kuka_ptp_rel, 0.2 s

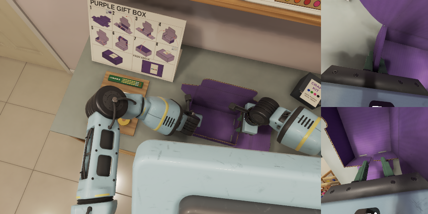R joints 110 25 -110 87 91 -67 -30, 520 -113 80, 1 5 -100, 100 5 1, 37. L joints 110 21 -125 100 48 -57 102, 526 109 25, 47 1 -88, 2 -100 0, 10. Torso joints 453. Base. Camera 214 151 977, 31 8 -95, 27 -96 0

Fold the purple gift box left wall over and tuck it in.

R: PTP_REL {A1 0.05, A2 0.01, A3 0.02, A4 0.01, A5 0.01, A6 -0.03, A7 0.00}
R: GRIP(38.2)
L: PTP_REL {A1 -0.29, A2 -0.07, A3 0.01, A4 -0.08, A5 -0.46, A6 -0.06, A7 0.22}
L: GRIP(6.5)
